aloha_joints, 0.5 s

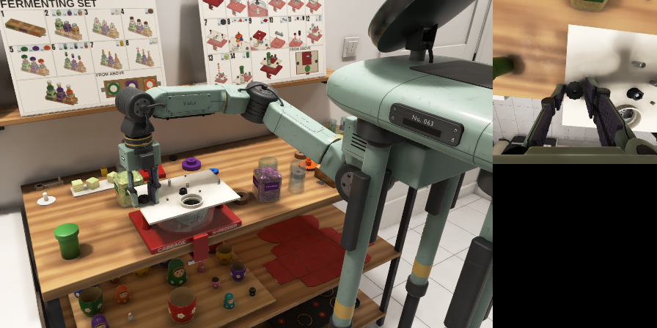R joints -13 108 -84 86 -72 97 95, 517 464 113, 0 0 -100, 10 -99 0, 36. Torso joints 619. Base. Camera -340 696 632, 76 -47 -44, -52 -86 3
[-0.218, 1.890, -1.465, 1.505, -1.258, 1.691, 1.654, 0.30, 0.619, 0.000, 0.000, 0.000]

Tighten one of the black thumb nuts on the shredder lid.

[-0.230, 1.811, -1.382, 1.504, -1.338, 1.769, 0.553, 0.30, 0.619, 0.000, 0.000, 0.000]
